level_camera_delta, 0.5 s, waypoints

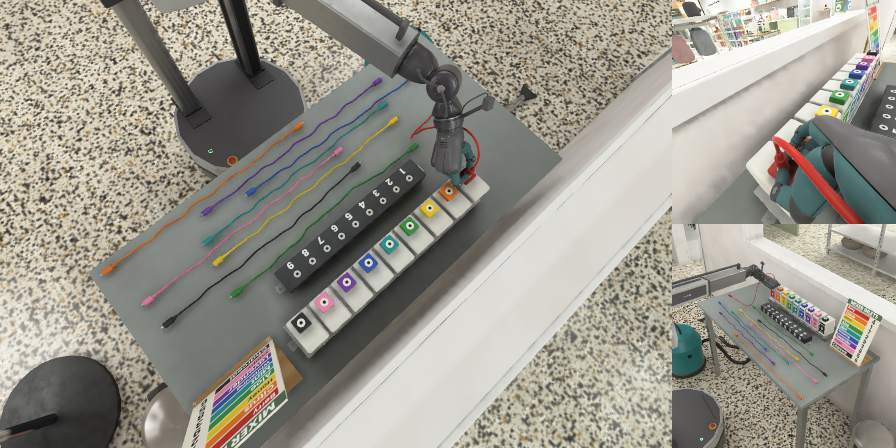R 341 800 355, 67 72 -19, -43 17 -89, 0, tips 16 35 105, 20 59 103, 7 33 70, -8 29 64, -17 31 56. Base. Camera 948, 2 96 27, 100 -2 0

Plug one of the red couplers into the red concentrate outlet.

R485483504500500500507t500491500i499508501m500501508r500499505l500500502 B500500500
